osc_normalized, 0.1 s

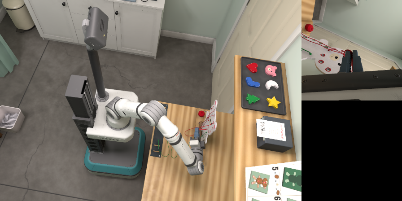R 534 -102 321, 6 98 -17, -46 18 87, 4. Base. Camera 239 -630 1615, 1 47 -89, 99 11 7

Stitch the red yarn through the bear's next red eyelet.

[0.011, 0.040, -0.010, 0.022, 0.199, -0.027, 1.00, 0.000, 0.000, 0.000]
